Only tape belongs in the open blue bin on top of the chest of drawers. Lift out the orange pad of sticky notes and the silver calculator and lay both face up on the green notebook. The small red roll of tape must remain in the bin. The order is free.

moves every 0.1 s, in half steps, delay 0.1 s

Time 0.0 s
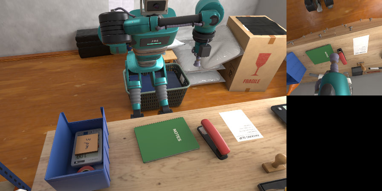C542 R547588387500600500598500517040e478553386

hold
R492502496
R478504489
R457506478
R435508467
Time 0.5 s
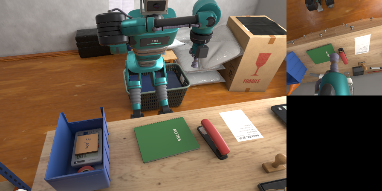C542 R542588385500600500598500518040e473554384

R416512459498500500500
R404514452
R398516448e402516500
R398516448498500500500e404516508
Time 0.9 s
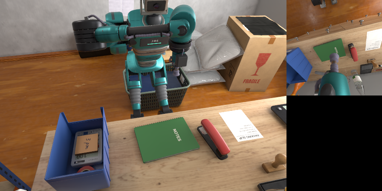C542 R521592374501600499598500518040e452557383

R398514450e408518514
R396514450
R396516448498500502500
R398516448
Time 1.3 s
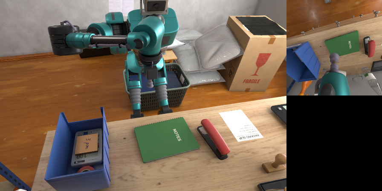C542 R495595362501600497598500518040e433562386

R398518448498500500500
R398522448
R400528450498500500500e445520530
R402534450e451520530
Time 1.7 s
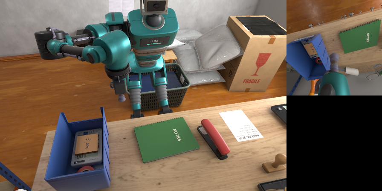C542 R475600352501600496598499518040e419568393

R404542452498500500500e459526526
R408552454e465526523
R416566459498500502500
R428578463
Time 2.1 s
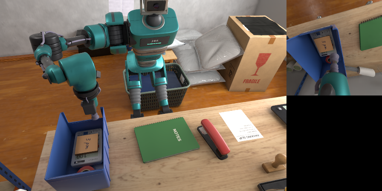C542 R455612342501600496598500518040e411574398

R447586474
R469584485498500500500
R486568493
R494546496
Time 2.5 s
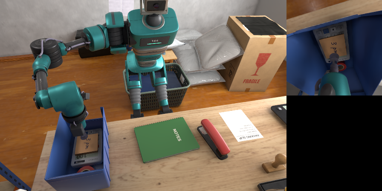C542 R447629338501600495598500518040e409581399

R500524500
hold
R500502500
hold
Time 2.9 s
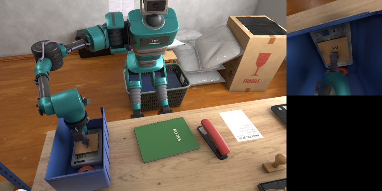C542 R447633338501600495598500518040e409582399

R500500500500500500460
R502504502
R502512504
R502516504
R502514502
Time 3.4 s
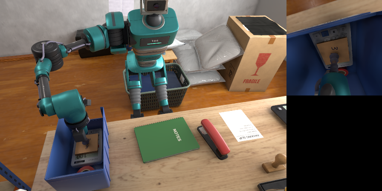C542 R447634338501600495598500518000e409583399

R502510500
R500508500
hold
R500504500
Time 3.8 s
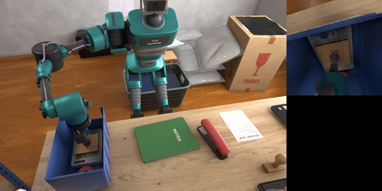C542 R447636338501600494598500518000e409584399

hold
hold
R500488500
R500468500
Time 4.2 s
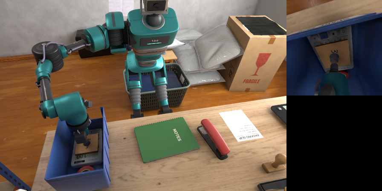C542 R447636338501600495598500518000e409583399

R500438500
R500412500
R500396500502498500500
R508388500502496502500e516450493
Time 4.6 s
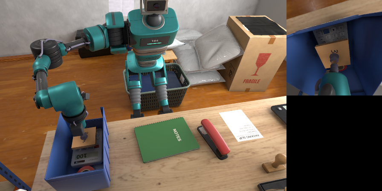C542 R447617338501600495598500519000e409578399

R536400505502496502500
R570422507504496500500
R596462508504496500500
R610498510
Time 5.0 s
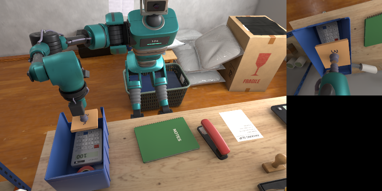C542 R458601339501600497598500521000e417569394

R617518511502496500500
R615528512502496500500
R613540512502496500500e569504463
R607552512502496500500
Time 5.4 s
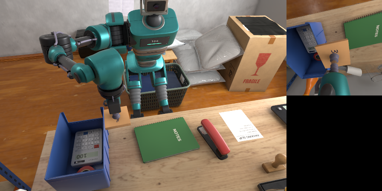C542 R483606341500600498597500524000e432570385

R592568508502496500500
R576584507
R550588506
R526584503
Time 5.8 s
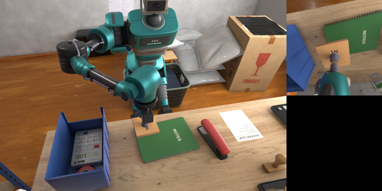C542 R503622343499600500596501526000e444577379

R510562502
R502540500
R500518500
hold
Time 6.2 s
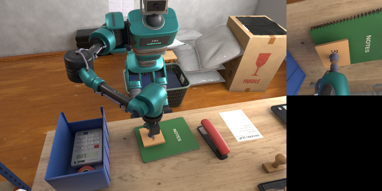C542 R505634344500600500596500526000e445582379

hold
R498510498500498500500
R498518498
R498518498
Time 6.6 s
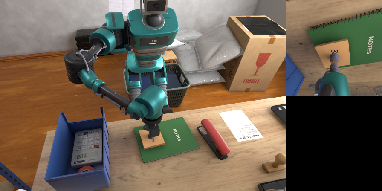C542 R505637343500600500596500527000e445583379

R500512498
R500508500
R500506500
hold
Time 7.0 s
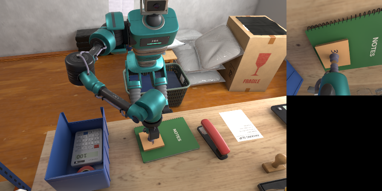C542 R505638343500600500596500527000e445584379

hold
R500504500500500500530
hold
hold
hold
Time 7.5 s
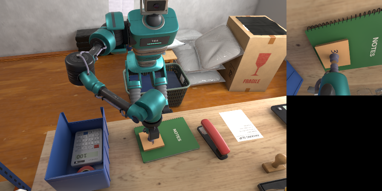C542 R505638343500600500596500527040e445584379

hold
hold
R500492502
R500478502
R498454498
